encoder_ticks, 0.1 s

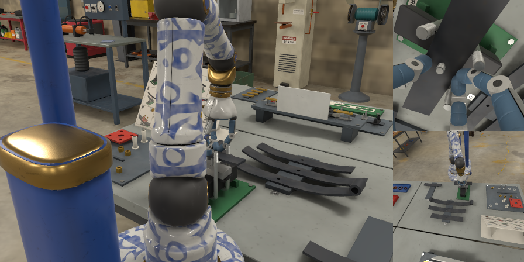R joints -37 11 -16 112 5 62 18, 401 148 1017, -8 -1 -100, 100 0 -8, 20, tips 0 -43 145, 5 3 145, -4 3 146. Torso joints 528. Base. Camera -364 -373 1441, 73 57 -38, 61 -79 -2
1629,2178,1864,3320,2107,2753,2255,20,0,-43,145,5,3,145,-4,3,146,528,0,0,2048

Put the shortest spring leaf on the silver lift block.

1635,2196,1866,3327,2116,2736,2245,44,0,0,126,-37,-22,88,40,-23,85,529,0,0,2048
